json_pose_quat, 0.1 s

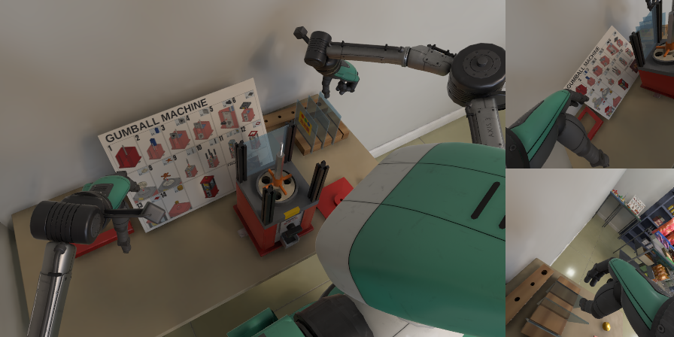R 590 -332 198, 1 0 -100, -4 -100 0, 30, tips 15 24 124, 24 69 125, 7 69 125, -10 40 66, -21 39 59. L 431 300 316, 0 1 -100, -91 42 0, 96, tips 15 16 121, 21 -108 123, 4 -110 123, -13 -111 119, -28 -108 100. Base. Camera 58 255 925, 48 -29 -83, -50 -86 1
{"right": {"position": [0.590, -0.332, 0.198], "rotation": [0.002, 1.000, -0.020, 0.006], "gripper": 0.030, "thumb": [0.015, 0.024, 0.124], "index": [0.024, 0.069, 0.125], "middle": [0.007, 0.069, 0.125], "ring": [-0.010, 0.040, 0.066], "little": [-0.021, 0.039, 0.059]}, "left": {"position": [0.431, 0.300, 0.316], "rotation": [0.003, -0.536, 0.844, 0.001], "gripper": 0.096, "thumb": [0.015, 0.016, 0.121], "index": [0.021, -0.108, 0.123], "middle": [0.004, -0.110, 0.123], "ring": [-0.013, -0.111, 0.119], "little": [-0.028, -0.108, 0.100]}, "base": [0.000, 0.000, 0.000]}

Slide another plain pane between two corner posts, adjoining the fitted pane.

{"right": {"position": [0.592, -0.338, 0.178], "rotation": [0.002, 0.999, -0.034, 0.007], "gripper": 0.031, "thumb": [0.015, 0.023, 0.124]}, "left": {"thumb": [0.016, 0.016, 0.121], "index": [0.022, -0.112, 0.121], "little": [-0.028, -0.109, 0.099]}}
